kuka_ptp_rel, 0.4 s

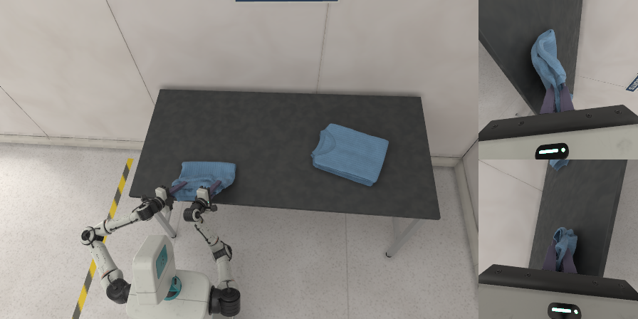R joints 51 -14 -27 105 -35 -107 -75, 604 -117 925, 84 -30 -45, -48 -4 -87, 9. L joints 87 45 -71 117 50 -57 -24, 589 57 926, 78 -48 -40, 48 5 88, 8. Torso joints 127. Base. Camera -195 -459 2553, 50 13 -86, 10 -99 -9

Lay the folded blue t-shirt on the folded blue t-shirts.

R: PTP_REL {A1 -0.13, A2 0.19, A3 -0.16, A4 0.13, A5 0.12, A6 -0.01, A7 0.19}
R: GRIP(4.7)
L: PTP_REL {A1 -0.27, A2 -0.03, A3 0.14, A4 0.09, A5 -0.22, A6 -0.06, A7 0.01}
L: GRIP(0.0)
SET_torso({t1 6.2})
